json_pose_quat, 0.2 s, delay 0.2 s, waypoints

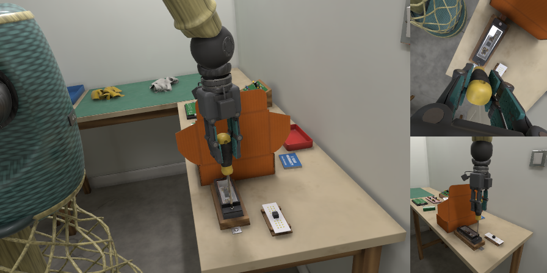R 557 -174 212, 1 0 -100, 98 19 1, 31. Camera 456 -809 549, 9 90 -42, 98 -15 -12
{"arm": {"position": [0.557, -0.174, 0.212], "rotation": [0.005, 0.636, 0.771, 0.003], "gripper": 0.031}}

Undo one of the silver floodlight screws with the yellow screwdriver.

{"arm": {"position": [0.556, -0.176, 0.208], "rotation": [-0.001, 0.263, 0.965, 0.003], "gripper": 0.021}}
